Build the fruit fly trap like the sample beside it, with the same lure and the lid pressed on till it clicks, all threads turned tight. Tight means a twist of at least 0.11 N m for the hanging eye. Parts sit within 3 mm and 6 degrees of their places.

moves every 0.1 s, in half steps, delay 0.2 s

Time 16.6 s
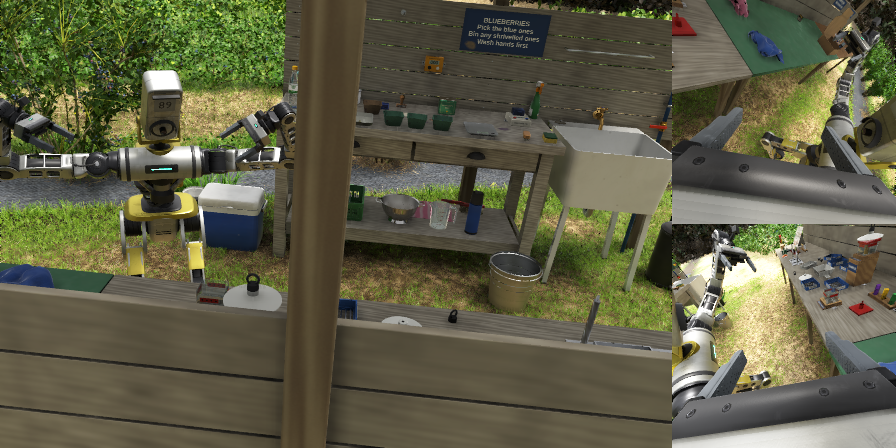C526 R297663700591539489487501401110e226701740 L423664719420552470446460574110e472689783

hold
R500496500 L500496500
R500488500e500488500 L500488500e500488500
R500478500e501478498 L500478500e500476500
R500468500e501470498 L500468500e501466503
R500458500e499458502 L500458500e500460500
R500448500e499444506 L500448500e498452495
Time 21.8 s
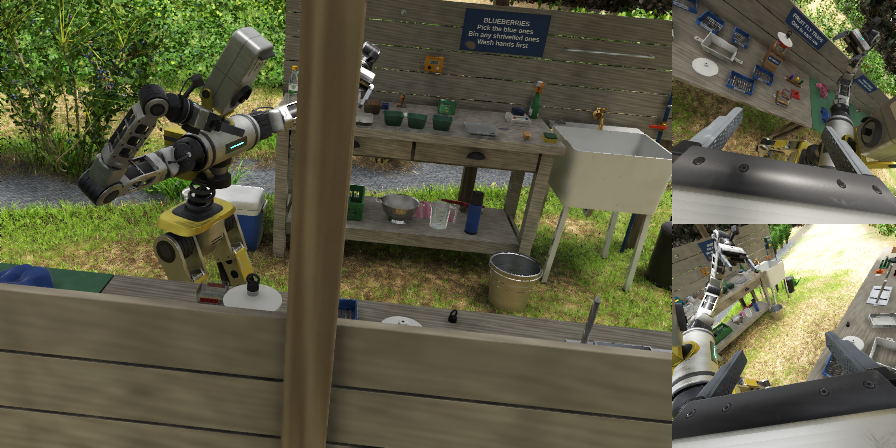C526 R452614622569539561566501425110e374652596 L521616730470552420409460508110e505641809

B554503563
B549502557
B543502551
B536502544
R496498500 L496498500 B530501536
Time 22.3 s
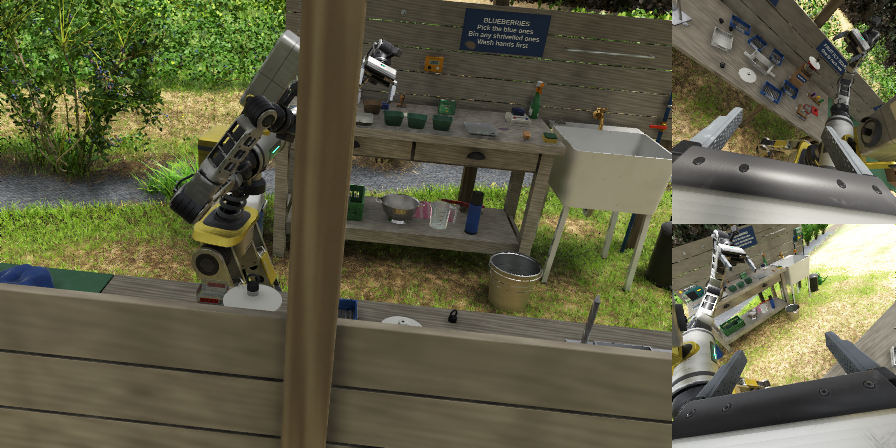C526 R498614625554539574580501441110e422652584 L542616745487552416409460489110e509641818

B523500528
R496500498 B516500519
L498500498 B509500510
B503500502
B500500494
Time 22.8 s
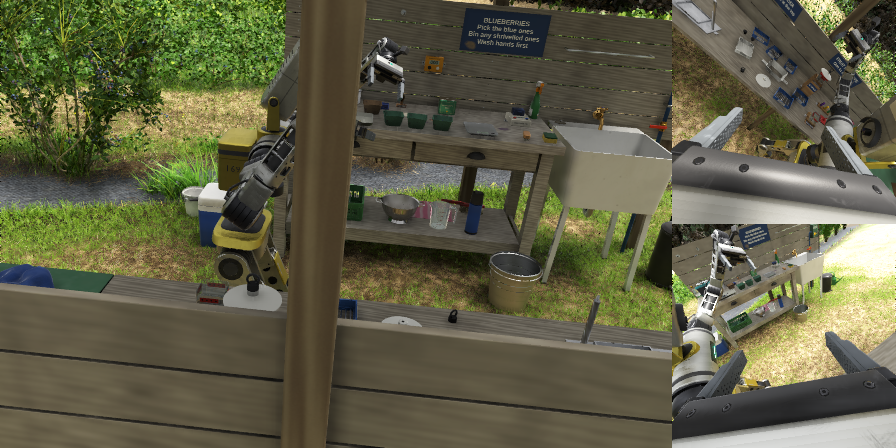C526 R520614631546539580587501450110e454652581 L550616754497552415411460479110e510641824

L500498498 B499500486
B500500479
R500500498 B501500472
B501500465
L500500498 B500500458
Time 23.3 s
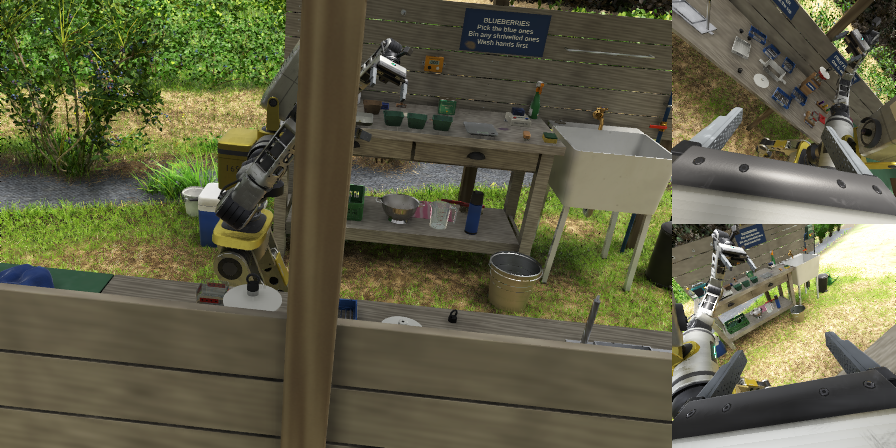C526 R516614628549539578584501446110e450653581 L552615750493552415410460483110e514641822

B500500451
R498500500 B500500445
B500500440
B500500435
R498500498 B500500431
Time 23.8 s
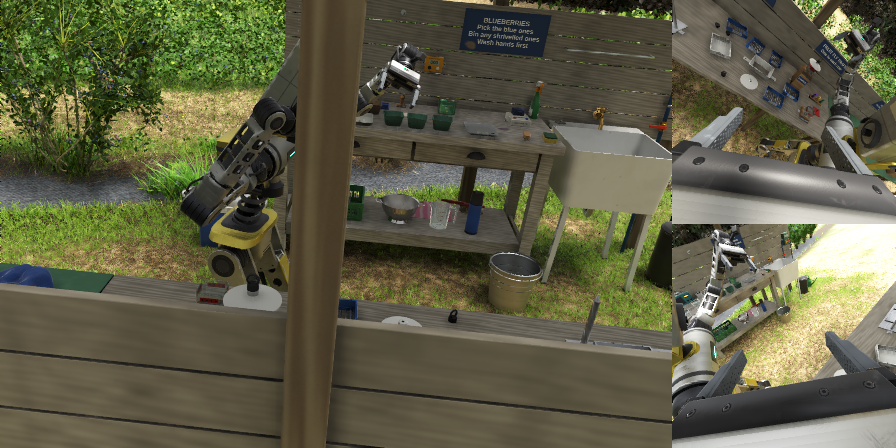C526 R500614617562539568573501432110e429653583 L558615731478552418409460499110e532641810

L500500498 B500500427
B500500423
B500500420
B500500418
B500500416
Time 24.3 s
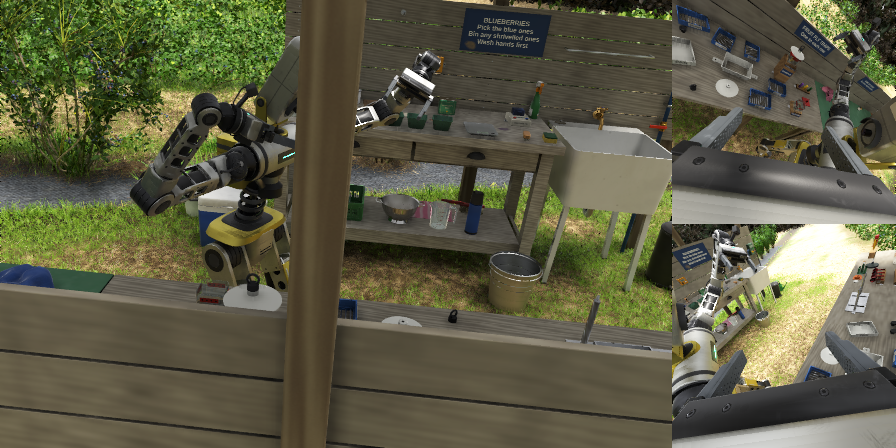C526 R472614607578539548552501415110e396653593 L559616701456552427412460524110e555641785

B500500416
B500500416
B500500416
B500500417
B500500420
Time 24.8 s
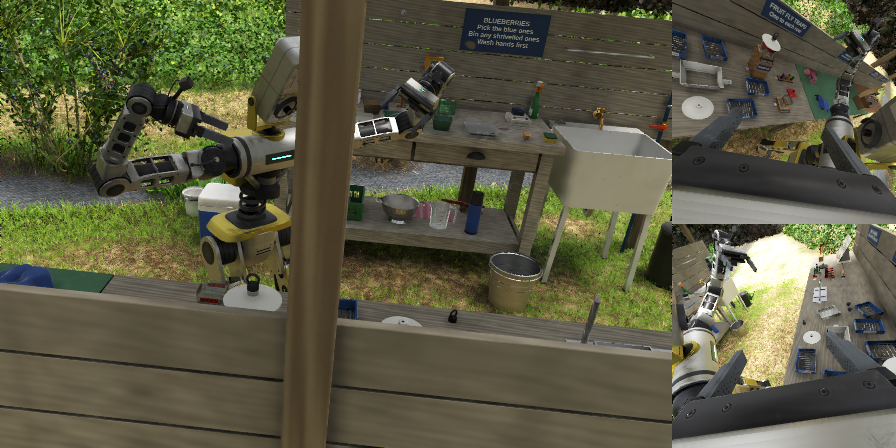C526 R439614606590539521523501403110e362653616 L550615667435552444424460550110e573641749

B500500422
B500500425
B500500429
B500500434
B500500438
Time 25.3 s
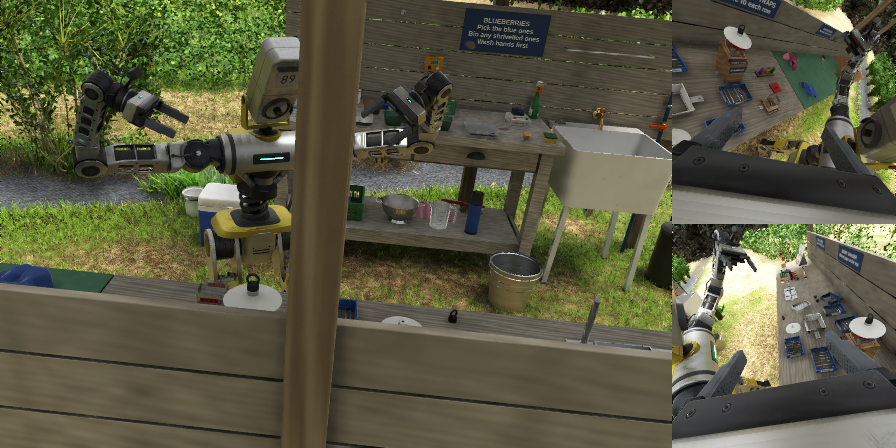C526 R408614614592539494493501400110e337653646 L533615640422552465442460571110e578641711

L502500501 B500500444
B500500450
R503500499 B500500456
B500500462
B500500470
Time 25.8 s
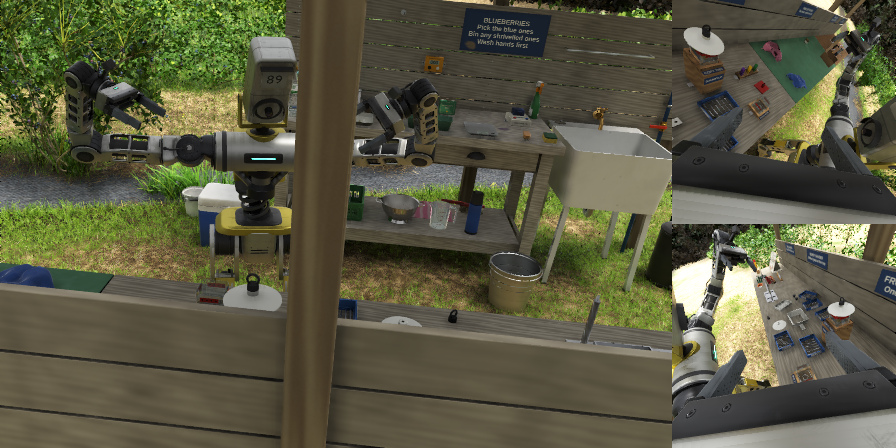C526 R388614625588539475472501404110e325653673 L516615624416552483458460581110e575641682

B500500477
L502500500 B500500484
R502500498 B500500491
L502500500
hold
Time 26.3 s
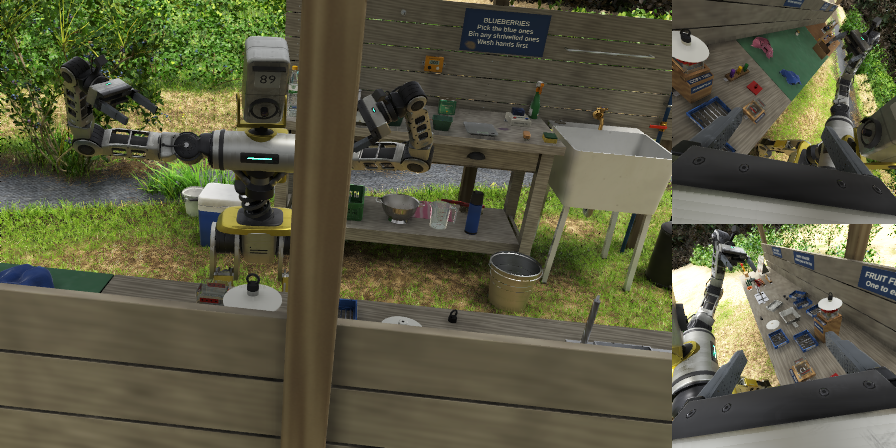C526 R381614631586539467463501407110e322653687 L507615619415552491466460585110e571641669

hold
hold
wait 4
R503514488502502500460 L507514497500494498460
R506534473502506502460 L516532493503488495460
R512558453503508503460e502544470 L529556490506478491460
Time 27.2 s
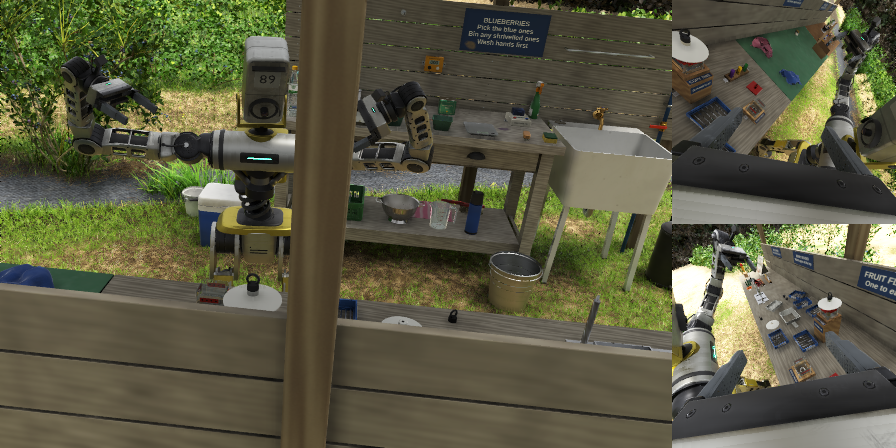C526 R381614631586539466463501407110e322653688 L508616619415552490466460585110e571641669

R513576439505510503471e506552464 L536574485508470490481
R517584432507512506500e506550471 L540584484509468488500
R517586430507514506500e506540483 L542586484509466488500
R515584432505514505500 L544582487509466488500
R515586432505514505500 L544584487509466486500
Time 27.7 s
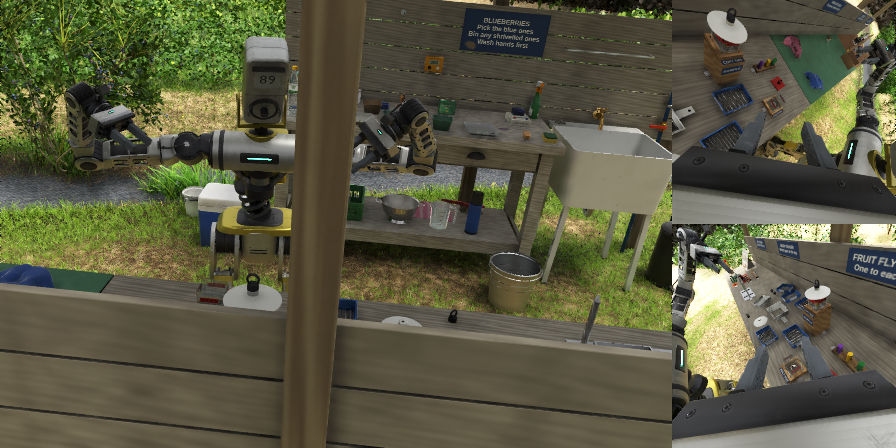C526 R384633616581544461455504411046e323663681 L516634615425561475443459571051e576647678

R515586430507514504500 L544584485509468486500
R515586432507514504500 L544584485509468488500
R515584432505514505500 L544584487509466488500
R515584432505514505500 L543584489509466486500
R512580433509520508500 L545584489509466486500
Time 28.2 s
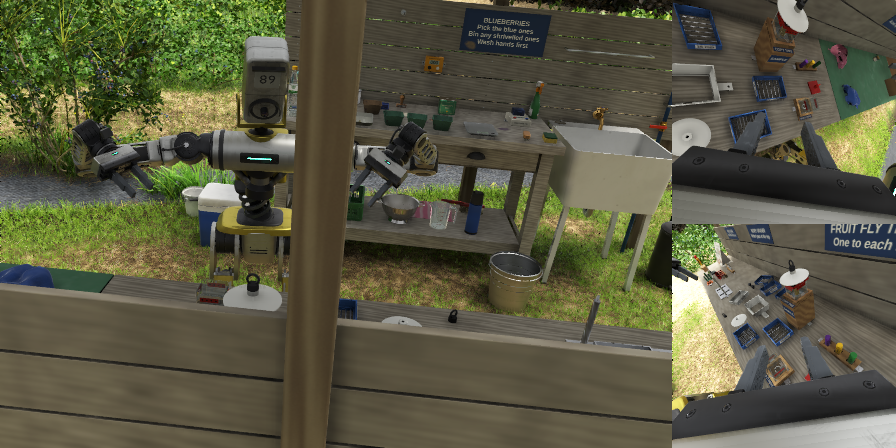C526 R389656598574550454444507418046e324668679 L528656611443571459420462546051e580653691

R509578437512526509500 L546584487509466486500
R509574440514530511500 L545584489509466488500
R507572440514532511500 L545584489509468488500
R506572442514534511500 L545582489509466488500
R506572442516534512500 L545582489509466486500
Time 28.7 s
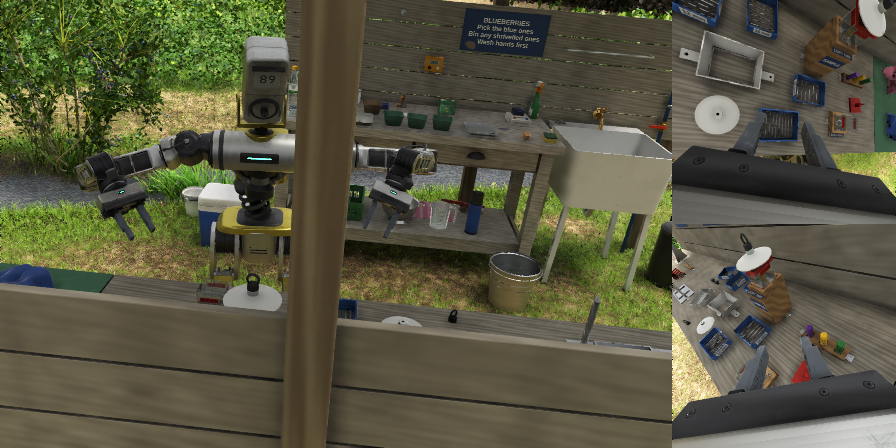C526 R392678580558560446427510432046e329675669 L540679608467581451406471515051e581656700

R506572442516534512500 L545584491509466486500
R508572444516532512500 L545584491509468488500
R507574446514532513500 L545582491509468488500
R505572446514532513500 L545582491509466486500
R506572444516534512500 L544582493509466486500
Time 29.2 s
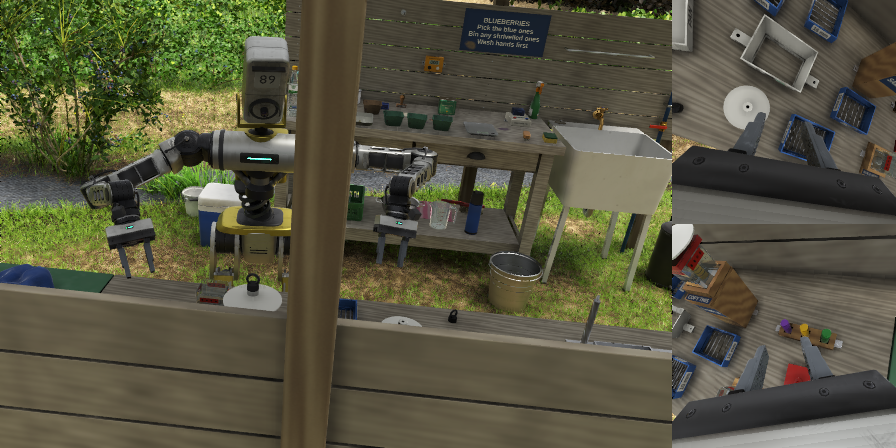C526 R394697565534574441409509459046e338683655 L552702606493588452403482483051e581657700

R505570446516534512500 L544580493509466488500
R506566452514530511500 L542574495507468487500e498508469
R505560458512526511500 L538566496506472489500
R504542470509520508500 L526546495504480491500
R504526482505512505500 L515530499503488495500
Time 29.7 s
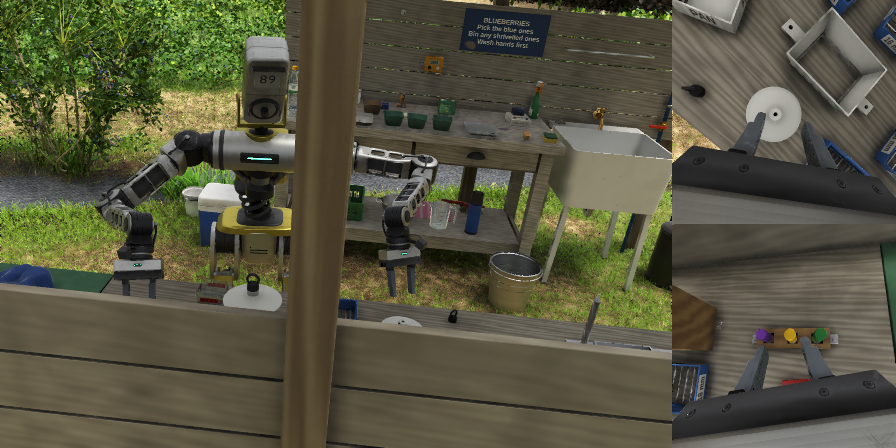C526 R396716551509584446401503488046e354687642 L564723604517590461412496453051e580661692

R500510492 L508512502
R498504498
R500500500 L500500500
hold
hold
